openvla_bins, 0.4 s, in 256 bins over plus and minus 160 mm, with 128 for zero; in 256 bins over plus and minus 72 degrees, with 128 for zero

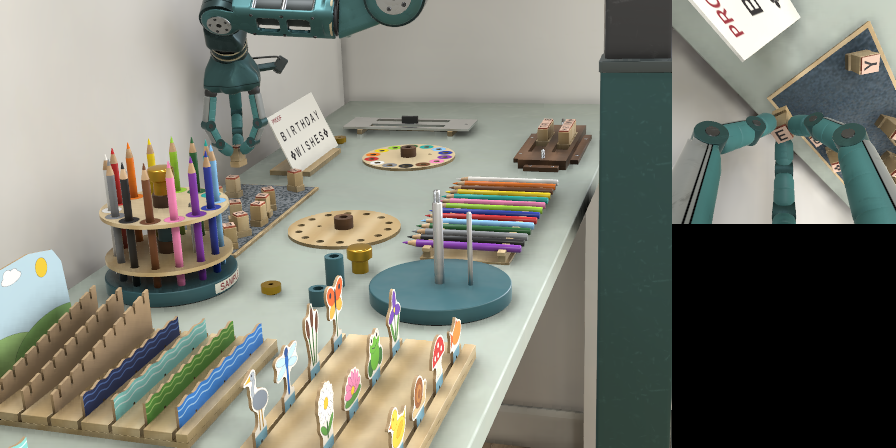R -161 -129 1833, 5 95 32, 4 31 -95, 15, tips 0 -17 152, 11 7 151, -15 9 152. Base. Camera 515, -6 -95 -31

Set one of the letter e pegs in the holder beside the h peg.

155 127 99 128 129 128 1 128 128 128 128 129 128 127 127 128 128 128 128
